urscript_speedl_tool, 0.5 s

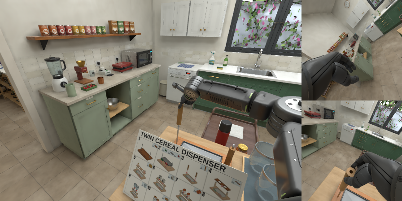R 161 361 636, -32 92 21, 53 -1 85, 11, tips 15 22 104, 14 53 105, 5 38 53, -8 36 47, -18 35 43. L -533 216 213, -7 93 37, -7 36 -93, 16, tips 13 -25 105, 20 -53 105, 5 -54 106, -8 -34 55, -18 -33 50. Base. Head -28 27. Camera 671, 0 46 89, 100 0 0

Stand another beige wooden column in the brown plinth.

speedl(in_tool([-0.008, 0.006, 0.020, 0.06, 0.00, 0.03]), a=5) # right
rq_move(255) # right
set_thumb([0.000, 0.000, 0.000]) # right
set_index([0.000, 0.000, 0.000]) # right
set_middle([0.000, 0.000, 0.000]) # right
set_ring([0.000, 0.000, 0.000]) # right
set_little([0.000, 0.000, 0.000]) # right
speedl(in_tool([0.000, 0.000, 0.000, 0.00, 0.00, 0.00]), a=5) # left
rq_move(202) # left
set_thumb([0.000, 0.000, 0.000]) # left
set_index([0.000, 0.000, 0.000]) # left
set_middle([0.000, 0.000, 0.000]) # left
set_ring([0.000, 0.000, 0.000]) # left
set_little([0.000, 0.000, 0.000]) # left
set_base([0.000, 0.000, 0.000])
set_head([0.00, 0.00])
